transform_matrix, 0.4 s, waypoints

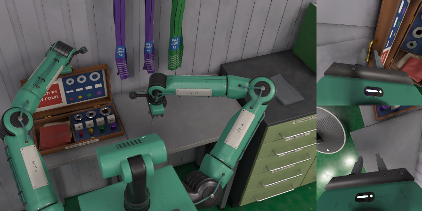R 469 -229 187, 17 2 -99, 97 -16 16, 40. L 839 48 254, 58 -3 -82, -81 6 -58, 24. Base. Camera -485 195 1282, 64 -30 -70, -40 -92 3
right matrix: 0.156 0.973 0.169 0.469 0.987 -0.161 0.019 -0.229 0.046 0.164 -0.985 0.187; gripper: 0.040
left matrix: -0.066 -0.813 0.578 0.839 -0.998 0.059 -0.031 0.048 -0.010 -0.579 -0.815 0.254; gripper: 0.024
base: 0.000 0.000 0.000

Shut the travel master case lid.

right matrix: 0.150 0.972 0.181 0.469 0.987 -0.156 0.021 -0.229 0.049 0.176 -0.983 0.187
left matrix: -0.068 -0.813 0.578 0.838 -0.998 0.056 -0.039 0.048 -0.001 -0.579 -0.815 0.255; gripper: 0.018
